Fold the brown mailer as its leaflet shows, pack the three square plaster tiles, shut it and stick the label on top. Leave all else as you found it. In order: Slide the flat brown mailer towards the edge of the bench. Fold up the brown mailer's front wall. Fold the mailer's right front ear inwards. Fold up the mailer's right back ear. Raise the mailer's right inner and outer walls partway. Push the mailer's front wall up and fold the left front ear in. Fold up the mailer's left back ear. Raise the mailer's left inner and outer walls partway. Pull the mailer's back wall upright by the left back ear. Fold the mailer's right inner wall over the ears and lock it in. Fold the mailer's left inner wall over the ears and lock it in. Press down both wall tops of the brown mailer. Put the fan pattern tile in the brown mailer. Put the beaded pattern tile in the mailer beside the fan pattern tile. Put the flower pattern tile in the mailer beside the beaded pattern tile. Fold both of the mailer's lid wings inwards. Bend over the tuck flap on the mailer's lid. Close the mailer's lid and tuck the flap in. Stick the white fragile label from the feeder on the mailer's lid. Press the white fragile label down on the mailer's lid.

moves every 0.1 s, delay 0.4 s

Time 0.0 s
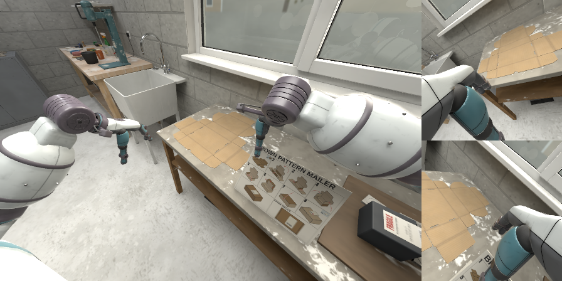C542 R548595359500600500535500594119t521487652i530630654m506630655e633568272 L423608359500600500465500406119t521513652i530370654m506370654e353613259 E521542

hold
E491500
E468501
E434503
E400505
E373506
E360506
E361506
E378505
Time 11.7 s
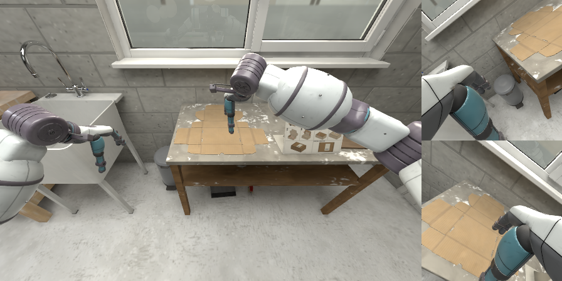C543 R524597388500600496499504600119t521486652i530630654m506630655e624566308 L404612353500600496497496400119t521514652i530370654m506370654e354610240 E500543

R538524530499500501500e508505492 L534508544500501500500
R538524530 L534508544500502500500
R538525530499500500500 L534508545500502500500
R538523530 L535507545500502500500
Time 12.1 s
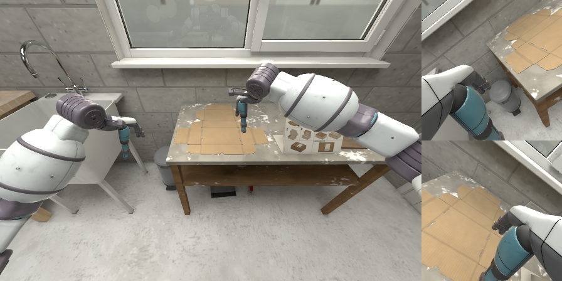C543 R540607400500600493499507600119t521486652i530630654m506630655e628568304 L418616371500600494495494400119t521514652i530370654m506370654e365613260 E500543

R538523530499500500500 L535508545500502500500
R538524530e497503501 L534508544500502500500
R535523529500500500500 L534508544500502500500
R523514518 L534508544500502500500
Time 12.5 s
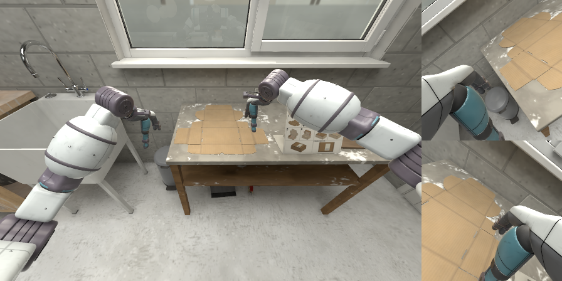C543 R555616413500600491498509600119t521486652i530630654m506630655e629570302 L432619389499600492492492401119t521514652i530370654m506370654e379614278 E500543

R508506506 L535508544500501500500
L534507544500501500500
L532506541500502500500
R500500500500500500500 L521505527
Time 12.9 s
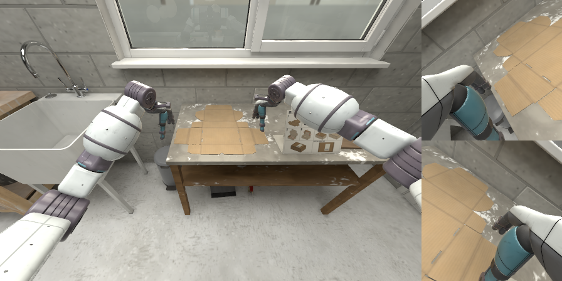C543 R569625424500599489498511599119t521486652i530630654m506630655e627572303 L445622407499600490489490401119t521514652i530370654m506370654e394611293 E500543

hold
hold
hold
hold
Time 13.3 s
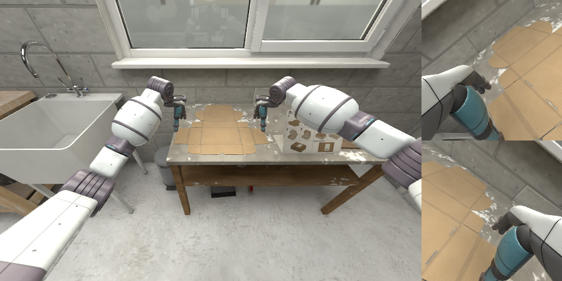C543 R569625424500599490498510599119t521486652i530630654m506630655e627572303 L457625423499599488487488402119t521514652i530370654m506370654e409606305 E500543

hold
L501500501
L501500501
hold
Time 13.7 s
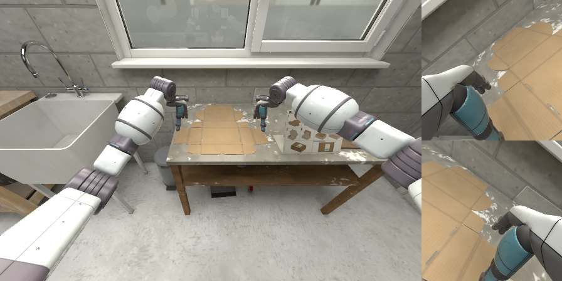C543 R569625424500599490498510599119t521486652i530630654m506630655e628572303 L457625424499599489487489401119t521514652i530370654m506370654e409606305 E500543

hold
hold
R500518500 L500518500
R501534500500501500500 L500535500
R500540499 L500541499
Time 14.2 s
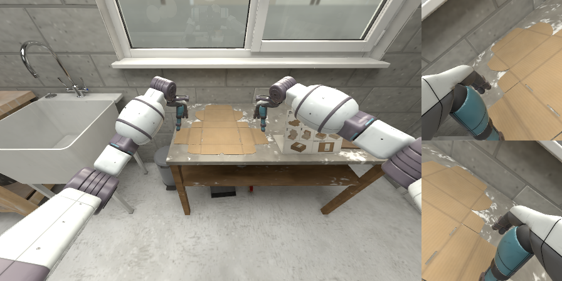C543 R569625424500599490498510599119t521486652i530630654m506630655e627572303 L458625424499599489487489401119t521514652i530370654m506370654e409606305 E500543

R500530500 L500530500
R500523500e498506500 L501522499
R500518499 L500518499
R500510500 L500512499
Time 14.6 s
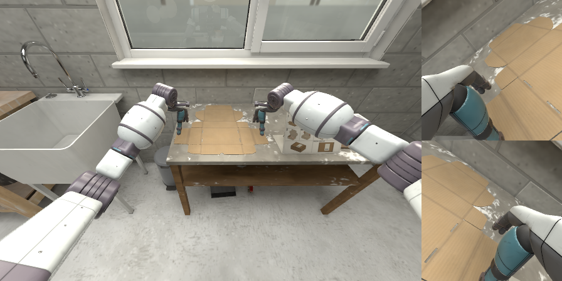C543 R569636424500599489499511599119t521486652i530630654m506630654e626576302 L457636424499599489487489401119t521514652i530370654m506370654e410610303 E500543

hold
R500505500
hold
R500504499 L500504500
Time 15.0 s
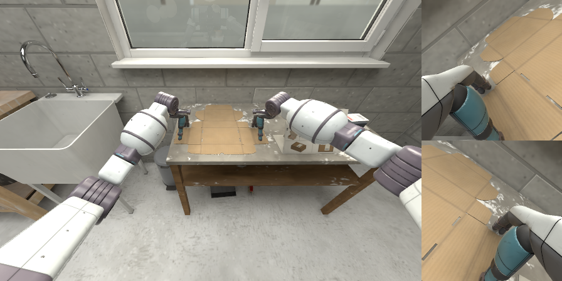C543 R569642424500600490499510600119t521486652i530630654m506630654e626578303 L458642424499600490487490401119t521514652i530370654m506370654e410613301 E500543

R500502494 L500503495
R499501488 L499501489m500500501
R497501482498500500500 L496501482
R493500477m500497501 L493501476e483507486
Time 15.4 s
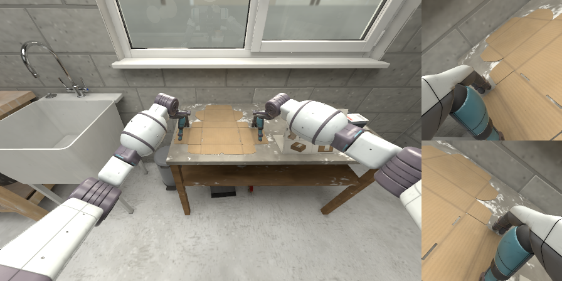C543 R569642424500600491499509600119t521486652i530630654m506631654e626578302 L458642424499600491487491401119t521514652i530370654m506370654e410613301 E500543

R489501469m500496501 L489501469m500504501e477509480
R485501463 L485501463m500504501
R484501460 L483501460m500504501
R483501460m500497501e513500486 L483501459
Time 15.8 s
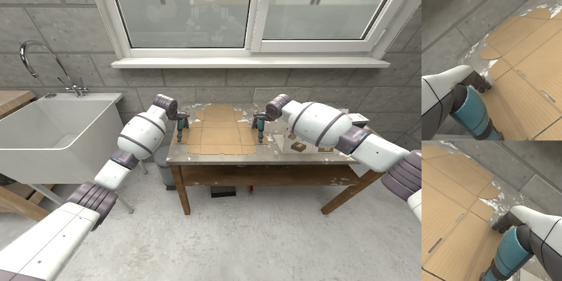C543 R568642417500600491499509600119t521486652i530630653m506632654e630579298 L456642417499600491487491401119t521514652i530370653m506367654e406616296 E500543

R484502461e512499487 L483502459m500503500
R484502461e511500487 L483502459
R483502460m501498501e510501488 L483502459
R484501461 L484501461
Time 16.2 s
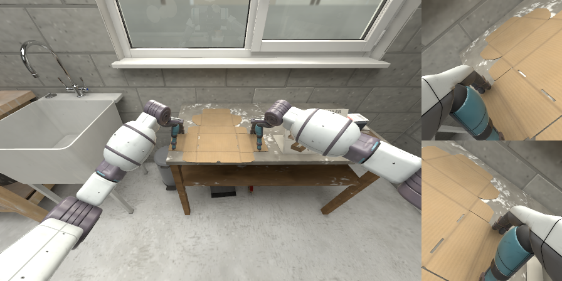C543 R562642402500600491499509600119t521486652i530630653m505630654e636580292 L450642402499600491487491401119t521514652i530370653m506370655e395621285 E500543

R487501468 L487501467
R491502477m501498500 L490501476
R495502488 L495502487
R498502495 Lm500500501
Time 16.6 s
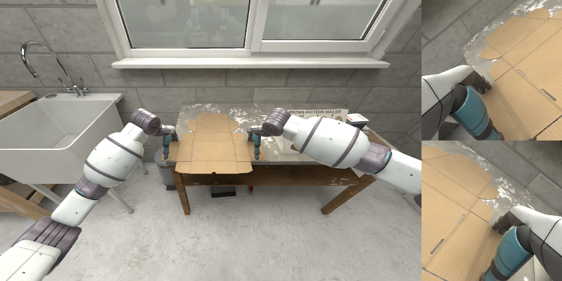C543 R555642386500600491499509600119t521486652i530630653m506630655e641580286 L444642385499600491487491401119t521514652i530370653m506371654e384624272 E500543

hold
hold
R499496502m500498500 L500496502
R499488504 L500489504m499500500
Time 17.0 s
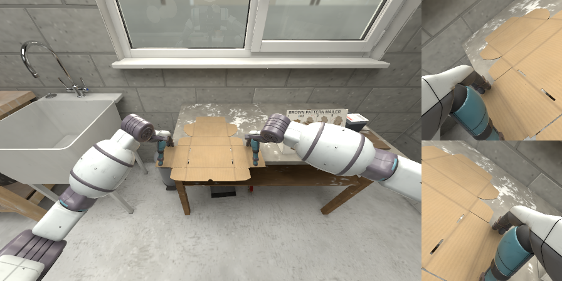C543 R553642380500600491499509600119t521486652i530630653m506630655e643580284 L441642379499600491487491401119t521514652i530370653m506370654e381624266 E500543

R500473503m500499500 L500474503m500500499
R500464500m500501500e503484504 L500463500m500499499
R500472498 L499471498
hold
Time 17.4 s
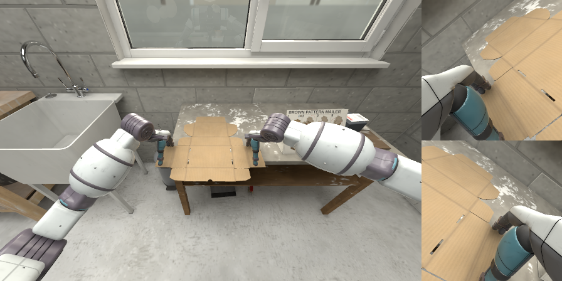C543 R553640380500599490499510599119t521486652i530630653m506629655e642580285 L441640379499599490487490401119t521514652i530370653m506371655e381623268 E500543

R500500500m500501500
hold
L501500500
hold
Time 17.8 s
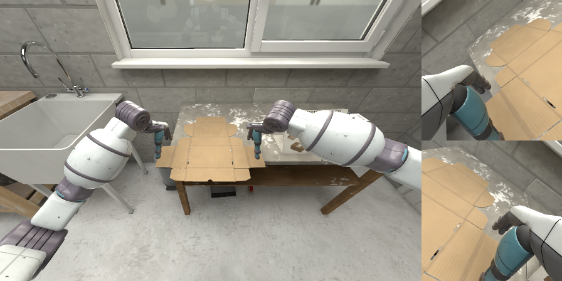C543 R553630380500599490499510599119t521486652i530630653m506629655e643576286 L441630379499599490487490401119t521514652i530370653m506370654e380620272 E500543

hold
L500500499
R500501500 L500500499
hold
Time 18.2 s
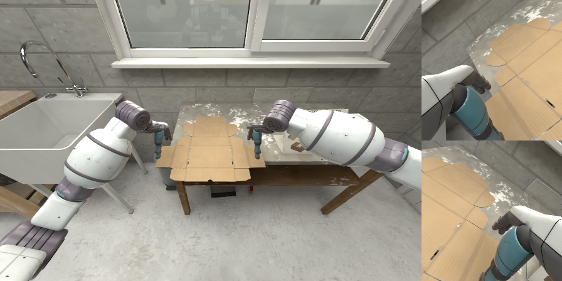C543 R553630380500599489499511599119t521486652i530630653m506630655e643576286 L441630379499599490487489401119t521514652i530370653m506370654e380620272 E500543

hold
hold
Rm500499500
Ri497500500m500482500
